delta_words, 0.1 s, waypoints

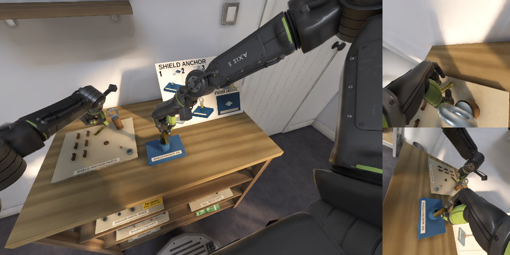R -91 365 342, -6 100 1, -98 -6 18, 0, tips 15 40 125, 17 54 126, 7 44 67, -10 41 60, -21 40 54. L -427 467 485, 4 100 6, 91 -1 -41, 20, tips 17 -22 107, 17 -72 107, 7 -43 74, -10 -40 66, -21 -39 59. Base. Camera 498, 0 71 70, 100 0 0

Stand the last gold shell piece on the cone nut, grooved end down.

R right 0t500506498i501494498m500500500r500500500l500500500 L right 0 tipright 1 open 1t500500500i500499500m500500499r500500500l500500501 B500500500
